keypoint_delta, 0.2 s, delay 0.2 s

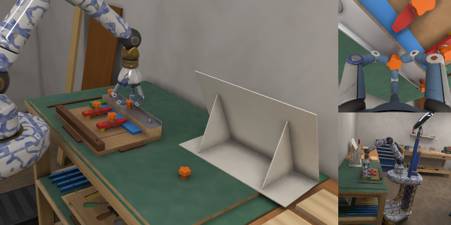R -114 505 1234, 1 100 0, -80 1 60, 29, tips 0 -22 131, 21 11 131, -19 11 131. Base. Camera 593, 3 39 92, 100 -8 0

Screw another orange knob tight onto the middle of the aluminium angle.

R501499501459500494537500503t500506497i489495494m508496495 B500500500
